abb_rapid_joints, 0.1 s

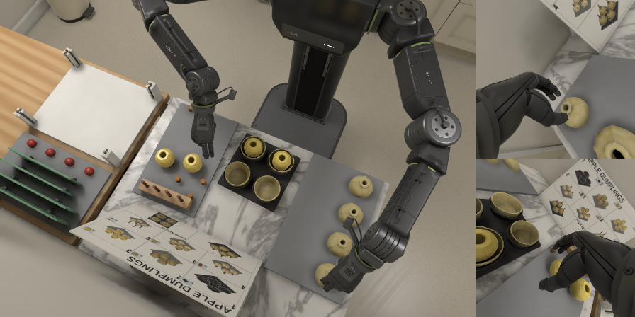R joints 107 51 -116 117 62 -50 59, 519 -150 107, 0 0 -100, 94 35 0, 64, tips 12 1 105, 20 78 105, 5 77 105, -8 33 55, -18 33 50. L joints 81 37 -79 48 89 -52 -12, 711 306 85, 0 0 -100, -94 34 0, 33, tips 12 -16 105, 20 -62 105, 5 -62 105, -8 -34 56, -18 -33 51. Torso joints 653. Base. Camera 839 145 1017, -31 -20 -93, -44 90 -5
T_ROB_R: MoveAbsJ [107.5,51.2,-116.4,117.3,61.9,-49.6,58.5], vmax, fine, tool0;
T_ROB_R: g_MoveTo 64.1;
T_ROB_R: Set_thumb [12.2,0.8,104.5];
T_ROB_R: Set_index [19.9,77.6,105.4];
T_ROB_R: Set_middle [5.2,77.4,105.2];
T_ROB_R: Set_ring [-7.9,33.4,54.6];
T_ROB_R: Set_little [-18.3,33.2,49.5];
T_ROB_L: MoveAbsJ [80.7,37.0,-79.5,47.5,88.6,-52.2,-12.4], vmax, fine, tool0;
T_ROB_L: g_MoveTo 33.3;
T_ROB_L: Set_thumb [12.5,-16.2,104.7];
T_ROB_L: Set_index [19.8,-62.2,105.0];
T_ROB_L: Set_middle [5.0,-62.0,105.1];
T_ROB_L: Set_ring [-8.2,-34.3,55.6];
T_ROB_L: Set_little [-18.0,-32.7,50.6];
Set_torso [652.8];
Set_base [0.0,0.0,0.0];

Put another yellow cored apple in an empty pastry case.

T_ROB_R: MoveAbsJ [108.6,55.2,-118.8,108.1,70.9,-43.6,42.7], vmax, fine, tool0;
T_ROB_R: g_MoveTo 64.3;
T_ROB_R: Set_thumb [12.3,0.7,104.5];
T_ROB_R: Set_index [19.9,77.8,105.4];
T_ROB_R: Set_middle [5.2,77.6,105.2];
T_ROB_R: Set_ring [-7.9,33.4,55.5];
T_ROB_R: Set_little [-18.2,33.2,49.6];
T_ROB_L: g_MoveTo 33.1;
T_ROB_L: Set_thumb [12.4,-16.5,104.2];
T_ROB_L: Set_index [20.1,-62.0,104.9];
T_ROB_L: Set_middle [5.5,-62.0,105.3];
T_ROB_L: Set_ring [-8.2,-34.1,55.1];
T_ROB_L: Set_little [-18.1,-32.7,50.6];
Set_base [0.0,-0.1,0.0];
